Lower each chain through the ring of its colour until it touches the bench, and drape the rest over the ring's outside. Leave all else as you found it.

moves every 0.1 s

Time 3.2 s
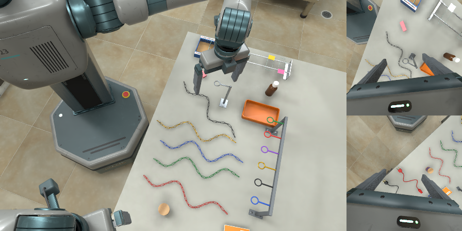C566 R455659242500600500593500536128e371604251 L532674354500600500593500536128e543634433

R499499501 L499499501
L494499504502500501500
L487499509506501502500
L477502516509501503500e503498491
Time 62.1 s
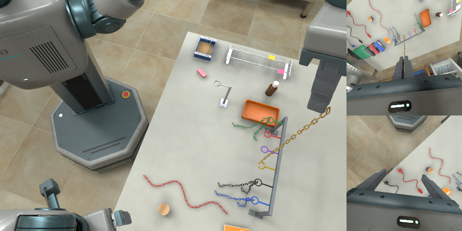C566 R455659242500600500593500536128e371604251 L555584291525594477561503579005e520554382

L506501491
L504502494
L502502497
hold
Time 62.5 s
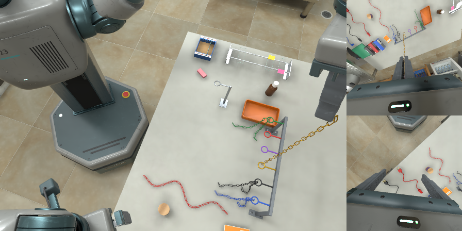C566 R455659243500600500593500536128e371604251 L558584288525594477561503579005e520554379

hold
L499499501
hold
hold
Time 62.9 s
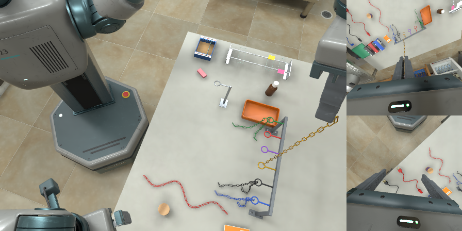C566 R455659243500600500593500536128e371604251 L558585288525594477561503579005e520554379

hold
hold
L498498501
hold
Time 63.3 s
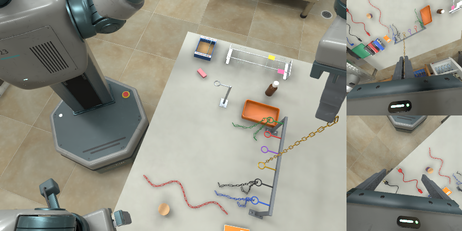C566 R455659243500600500593500536128e371604251 L558585288525594477561503579005e520554379

hold
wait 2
L498499501
hold
hold
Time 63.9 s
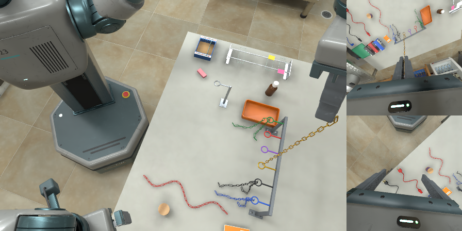C566 R455659243500600500593500536128e371604251 L558585288525594477561503579005e520554379

L499500502
L499502501
L499503501
L499504501
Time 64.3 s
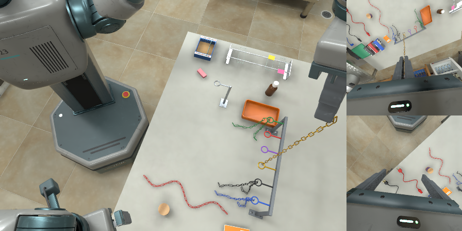C566 R455659243500600500593500536128e371604251 L558585288525594477561503579005e521555380

L499507501
L499512501
L499520501
L499529501
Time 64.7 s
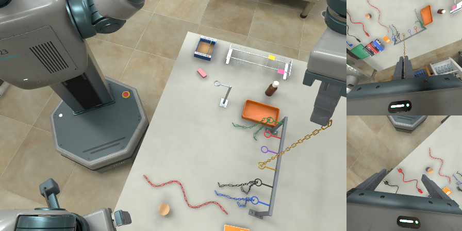C566 R455659243500600500593500536128e371604251 L558590288525594477561503579005e522556381

L499538501
L498546501
L498550501
L498549501
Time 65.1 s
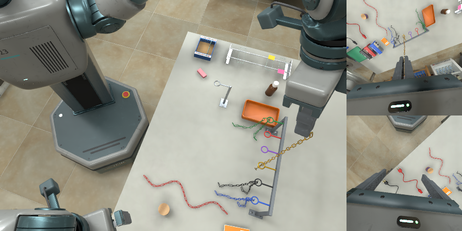C566 R455659243500600500593500536128e371604251 L558605288525594477561503579005e527562385

L498544501e516521505
L498536501
L496528502
L488519504
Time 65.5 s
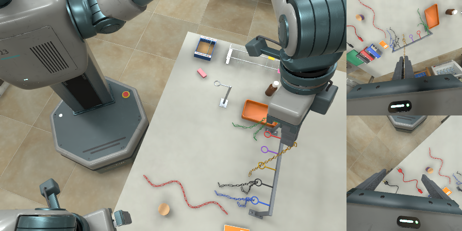C566 R455659243500600500593500536128e371604251 L558619288525594477561503579005e532568388

L478514507501500501500
L467512511502500502500
L460515515503500503500
L454521517504500504500
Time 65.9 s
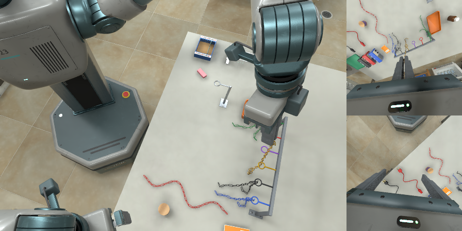C566 R455659243500600500593500536128e371604251 L549625291524595479561503579005e532568390

L451528518505500505500
L451534518505500505500
L454540517505500505500
L460546515504500506500
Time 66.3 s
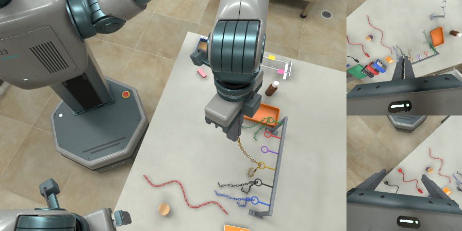C566 R455659243500600500593500536128e371604251 L532636296519597484560501580005e532568391

L466551513504500506500e509514490
L473555510504501506500e510517486
L480558507505501505500e511519482
L488559505504500505500
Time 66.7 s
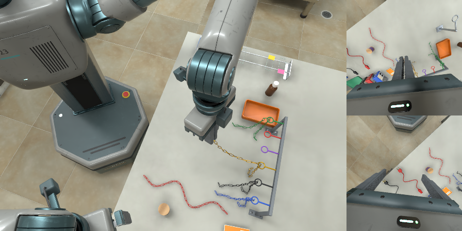C566 R455659243500600500593500536128e371604251 L522656299513599489561501579005e535572388

L496560502504500505500
L504560500504500505500
L511559497504500504500
L519557494504500504500
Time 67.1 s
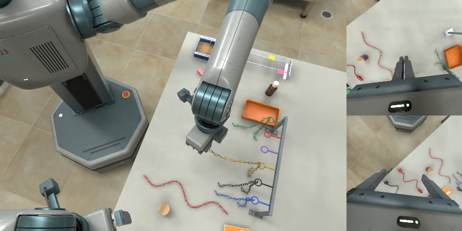C566 R455659243500600500593500536128e371604251 L523677299507600494560500580005e539580380

L525553491503500504500
L528545490503500504500
L528536491502500503500
L523525492502500502500
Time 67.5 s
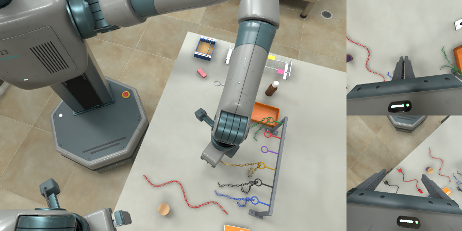C566 R455659242500600500593500536128e371604251 L532694296501600499560500580005e542589373

L517516494
L509508497
L503502499
hold
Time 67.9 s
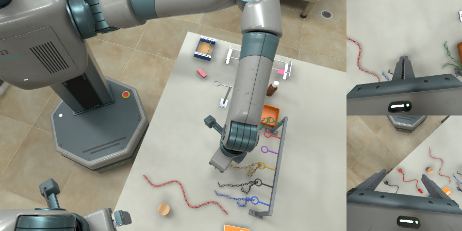C566 R455659243500600500593500536128e371604251 L537699295500600500560500580005e543592371

hold
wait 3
L500498500
hold
hold
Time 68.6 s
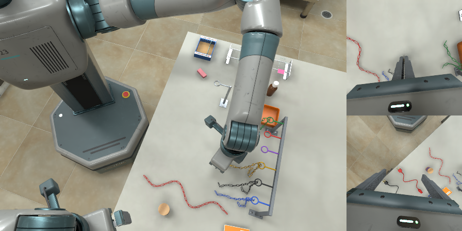C566 R455659243500600500593500536128e371604251 L537699295500600500560500580005e543592371

hold
hold
L499499501500500500510
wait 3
L498498500
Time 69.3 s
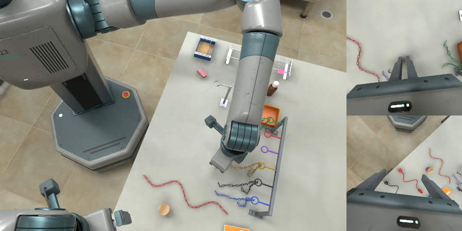C566 R455659243500600500593500536128e371604251 L537699295500600500560500580015e543592371

L496492500
L492484499500501500500e499497500
L482478497
L470476495
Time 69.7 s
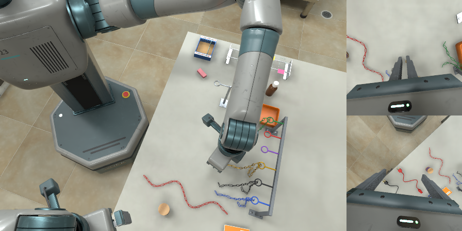C566 R455659243500600500593500536128e371604251 L534694294500600500561500579015e542591371

L457478492
L446482489
L440487487500501500500
L437492488
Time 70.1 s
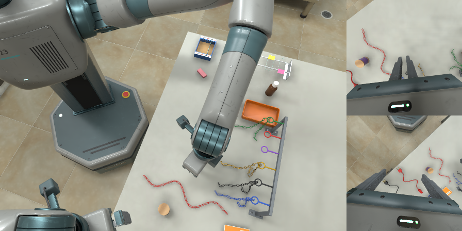C566 R455659242500600500593500536128e371604251 L516688289501600500561500579015e537583364

L437496488
L436499488e476489460
L437502488500501501500e479497460
L437504488e482506460
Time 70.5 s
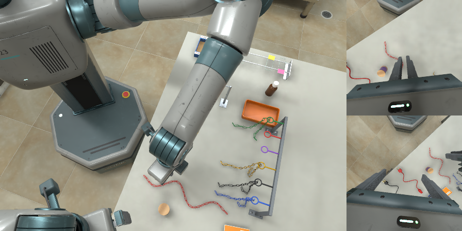C566 R455659243500600500593500536128e371604251 L494688284501600500562499578015e529578351

L443506489e484510462
L451507491e489516467
L463507493500501500500e492515474
L474506495
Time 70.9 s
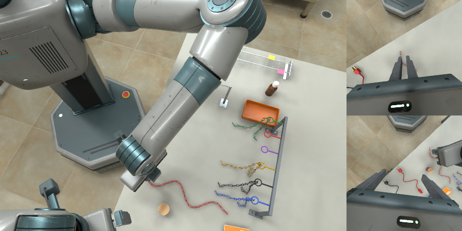C566 R455659242500600500593500536128e371604251 L478691280501600501563499578015e525581339

L484504497
hold
hold
hold
L494505504499502501500e502508497
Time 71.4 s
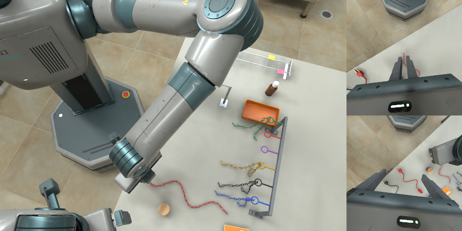C566 R455659243500600500593500536128e371604251 L476692280501600500563499578015e523582336

L490511506500503500500e503513493
L489516508500504500500e503516491
L491517506500503500500e502516491
L495514504e502514493
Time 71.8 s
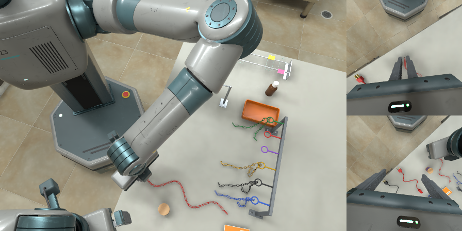C566 R455659242500600500593500536128e371604251 L473697281500600500566500575015e524586334

L497510503500501500500
hold
L499502501
hold
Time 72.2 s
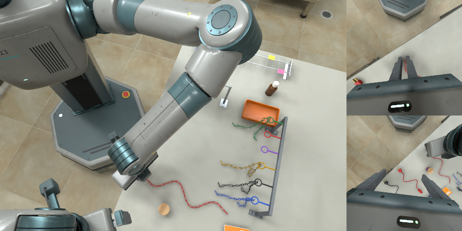C566 R455659243500600500593500536128e371604251 L472700282500600500567500575015e524588333

L499500501500500500485
hold
hold
hold
L500498500
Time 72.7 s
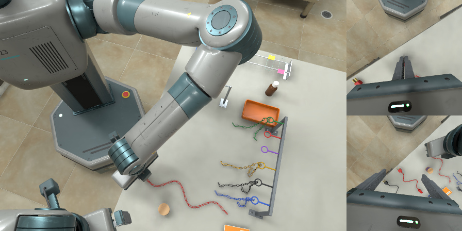C566 R455659243500600500593500536128e371604251 L472700282500600500567500575005e524589333

L504490498
L509480495
L516468492
L521459490
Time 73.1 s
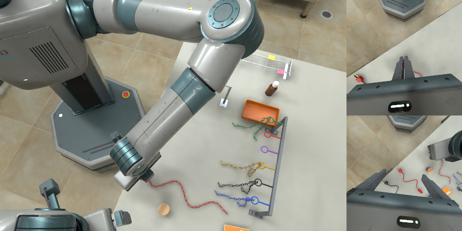C566 R455659242500600500593500536128e371604251 L475694281500600500567500575005e525586336

L526452488499500499500e507486522
L530448486499500498500e507487522
L534447485499500498500
L536448483499500498500
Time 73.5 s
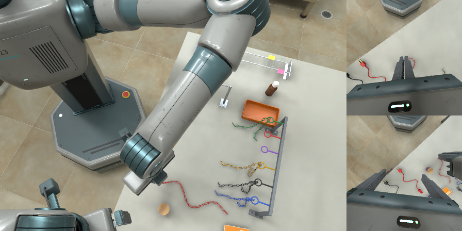C566 R455659243500600500593500536128e371604251 L486677276501600499567500575005e528581345

L538449482499500497500
L539451481498500497500
L540453481498500496500
L540454481498500496500e498494504
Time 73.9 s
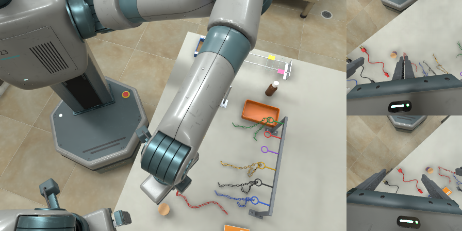C566 R455659242500600500593500536128e371604251 L500660270503600497567500574005e528577350

L540455482498500496500
L539455482498500496500
L537455482497500496500
L535456483497500496500
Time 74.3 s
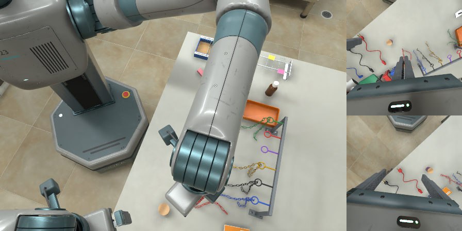C566 R455659243500600500593500536128e371604251 L514645264507600495567499574005e527574351

L533457485497500496500
L531458487498500496500
L529460490498500496500
L527462493498500496500
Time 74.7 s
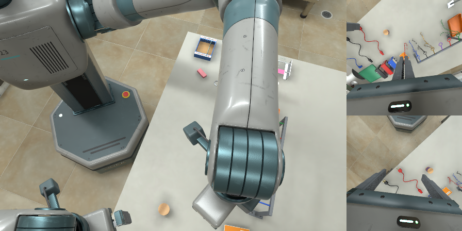C566 R455659243500600500593500536128e371604251 L526631259511599493567498574005e523571349

L523464496497500496500
L520465499497500496500
L518466503497500496500
L517466507498499496500
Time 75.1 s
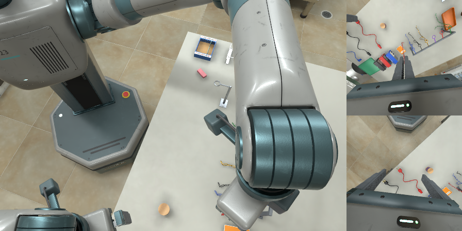C566 R455659243500600500593500536128e371604251 L534619258515598489567498574005e521567350

L515465512498499496500e498493507
L513464518498500496500
L512465524498500496500
L513465528498500496500
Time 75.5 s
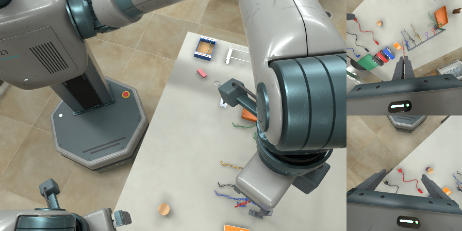C566 R455659242500600500593500536128e371604251 L539607264519597487566497575005e521564355

L512465531498500497500
L512465533498500497500
L513467536498500497500
L514469537498500497500
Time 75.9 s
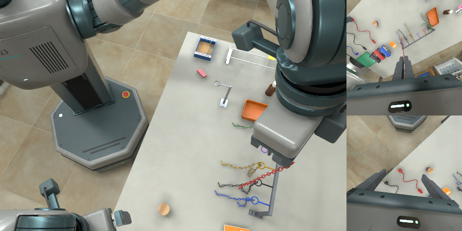C566 R455659243500600500593500536128e371604251 L544595275523596484566496575005e522560365

L515473538499500497500
L516476537499500497500
L518480537499500497500
L519483537
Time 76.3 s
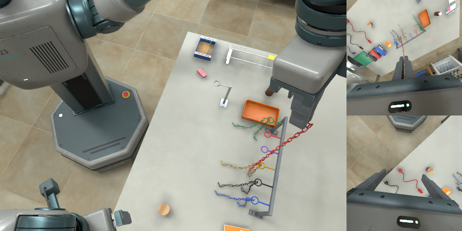C566 R455659243500600500593500536128e371604251 L550587288526595482566495575005e524559376

L521487537499499498500
L522490537e512510524
L522494534499500498500e512511523
L521498531e508508522
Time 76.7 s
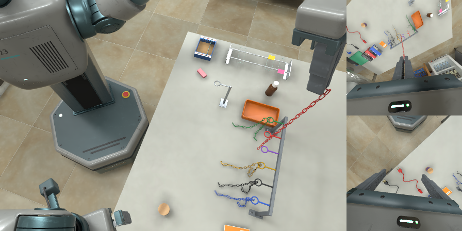C566 R455659243500600500593500536128e371604251 L557583300528594481566495575005e528562387

L519500527500500499500e503503520
L516500523
L513500519
L511501515
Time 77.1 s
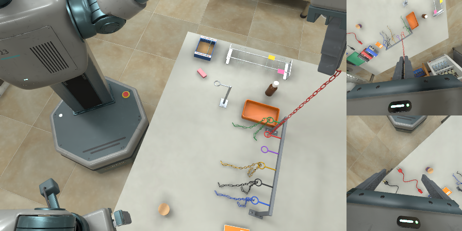C566 R455659243500600500593500536128e371604251 L564584309529594481566495575005e529563394

L508501510
L504501507
L501500504
hold
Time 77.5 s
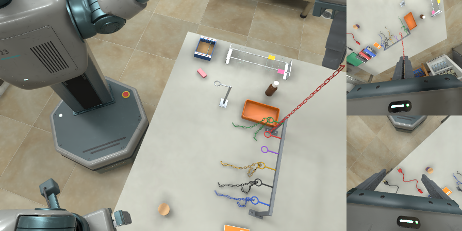C566 R455659243500600500593500536128e371604251 L566585312529594481566495575005e530565396

hold
hold
hold
hold
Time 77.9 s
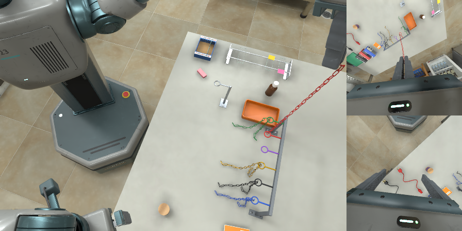C566 R455659243500600500593500536128e371604251 L566585312529594481566495575005e530565396

hold
hold
hold
hold
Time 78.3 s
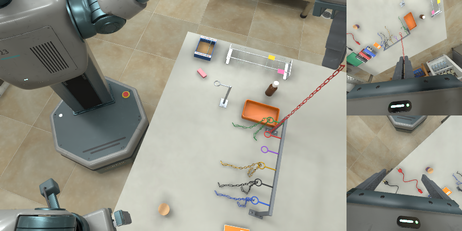C566 R455659243500600500593500536128e371604251 L566585312529594481566495575005e530565396

hold
hold
hold
hold
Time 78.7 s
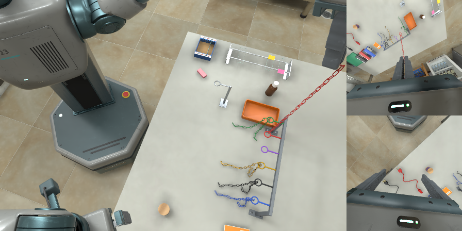C566 R455659243500600500593500536128e371604251 L566585312529594481566495575005e530565396

hold
hold
hold
hold
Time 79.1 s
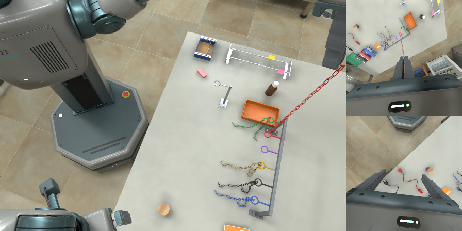C566 R455659243500600500593500536128e371604251 L566585312529594481566495575005e530565396

hold
hold
hold
hold
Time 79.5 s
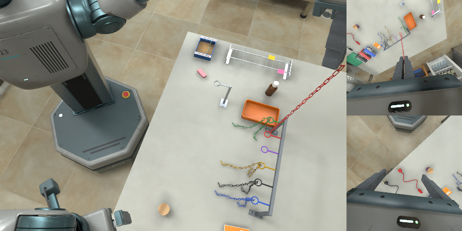C566 R455659243500600500593500536128e371604251 L566585312529594481566495575005e530565396

hold
hold
hold
hold
hold
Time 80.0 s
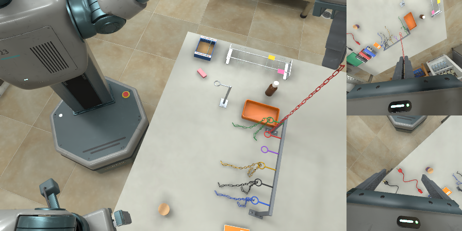C566 R455659243500600500593500536128e371604251 L566585312529594481566495575005e530565396

hold
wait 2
L498499501
L498500501
L498501501
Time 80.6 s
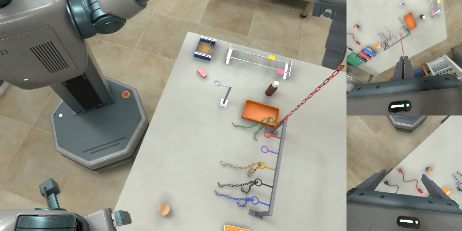C566 R455659243500600500593500536128e371604251 L566585312529594481566495575005e530565396

L499503501
L499504501
L498507501
L498511501
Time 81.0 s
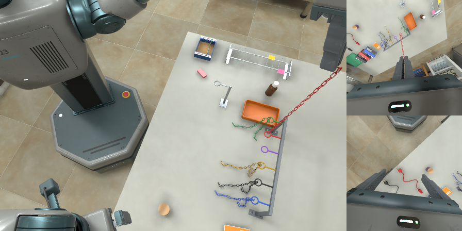C566 R455659243500600500593500536128e371604251 L566587312529594481566495575005e530566397

L498518501
L499527501
L499536501
L499545501
